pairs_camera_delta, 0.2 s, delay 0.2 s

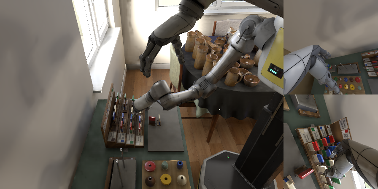R -1 97 1082, 1 36 93, -94 32 -11, 28, tips 14 20 134, 16 82 136, 7 47 80, -11 43 71. L 63 -90 560, 4 77 64, 91 -29 30, 104, tips 9 10 133, 25 -112 135, 6 -113 135, -11 -113 131. Base. Camera 888, -3 -77 -64

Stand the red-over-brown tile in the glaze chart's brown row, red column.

R: position x=+56 y=+11 z=+10 rotation rx=+1.2 ry=+20.1 rz=+15.0 grip=-1 thumb thumb_x=+0 thumb_y=+0 thumb_z=+0 index index_x=+0 index_y=+0 index_z=+0 middle middle_x=-1 middle_y=+0 middle_z=+0 ring ring_x=+0 ring_y=+0 ring_z=+0 | L: position x=+0 y=+0 z=+0 | base forward=+0 left=+0 turn_left=+0.0
